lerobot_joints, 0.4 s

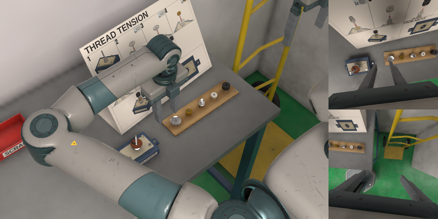R joints 109 70 -81 123 -70 108 -123, 439 -380 240, 0 0 -100, 0 -100 0, 128. L joints 91 29 -86 116 92 -90 91, 516 65 101, 1 -6 -100, 6 -100 6, 46. Torso joints 611. Base. Camera -94 526 1097, 49 -37 -79, -59 -81 1
{"right_j1.pos": 108.6, "right_j2.pos": 69.7, "right_j3.pos": -81.4, "right_j4.pos": 123.5, "right_j5.pos": -69.6, "right_j6.pos": 107.6, "right_j7.pos": -122.5, "right_grip.pos": 100, "left_j1.pos": 91.0, "left_j2.pos": 28.6, "left_j3.pos": -85.6, "left_j4.pos": 116.0, "left_j5.pos": 92.2, "left_j6.pos": -90.5, "left_j7.pos": 91.0, "left_grip.pos": 36, "t1.pos": 611.2, "forward.pos": 0.0, "left.pos": 0.0, "turn_left.pos": 0.0}

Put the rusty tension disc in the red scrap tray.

{"right_j1.pos": 108.5, "right_j2.pos": 69.8, "right_j3.pos": -81.5, "right_j4.pos": 123.4, "right_j5.pos": -69.7, "right_j6.pos": 107.6, "right_j7.pos": -122.6, "right_grip.pos": 100, "left_j1.pos": 91.3, "left_j2.pos": 44.4, "left_j3.pos": -81.7, "left_j4.pos": 122.2, "left_j5.pos": 96.4, "left_j6.pos": -90.9, "left_j7.pos": 81.8, "left_grip.pos": 36, "t1.pos": 611.6, "forward.pos": 0.0, "left.pos": -0.1, "turn_left.pos": 0.0}
